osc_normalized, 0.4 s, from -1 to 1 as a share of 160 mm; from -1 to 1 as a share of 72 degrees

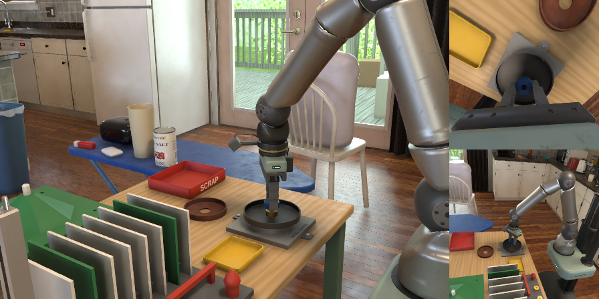R 425 -70 68, 0 0 -100, 60 -80 0, 34. Base. Camera -58 817 533, 54 -78 -32, -83 -56 -2

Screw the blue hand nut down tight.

[-0.002, 0.001, -0.001, 0.002, 0.000, -0.295, 0.56, 0.000, 0.000, 0.000]
